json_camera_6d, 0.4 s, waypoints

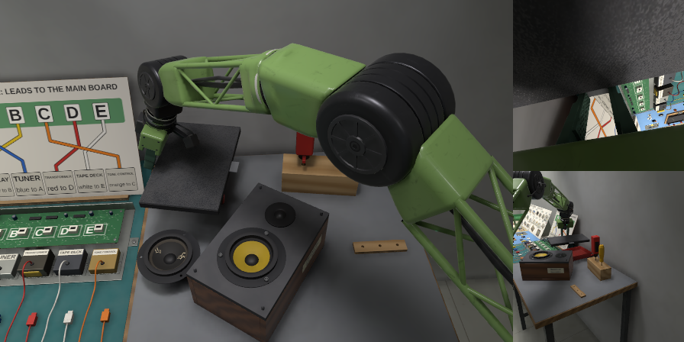R -245 -23 993, -31 62 72, -14 72 -68, 31. Base. Camera 840, -2 -69 -72
{"arm": {"position": [-0.245, -0.023, 0.993], "rotation": [0.940, 0.313, 0.135, -0.143, 0.721, -0.678], "gripper": 0.031}, "base": [0.000, 0.000, 0.000]}

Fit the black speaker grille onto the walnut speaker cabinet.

{"arm": {"position": [-0.130, 0.037, 0.893], "rotation": [0.870, 0.492, -0.032, -0.402, 0.669, -0.625], "gripper": 0.000}, "base": [0.000, 0.000, 0.000]}
